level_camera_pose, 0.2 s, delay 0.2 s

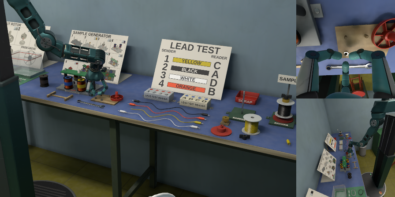R -284 761 1851, 0 100 0, 51 0 -86, 21, tips 0 -19 136, 16 9 137, -16 9 136. Base. Camera 791, 0 39 92, 100 0 0
R429690713500600500551500414021t500500500i500500500m500500500 B500500500

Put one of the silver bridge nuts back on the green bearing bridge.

R429696713500600500551500414021t500499500i500501500m500500499
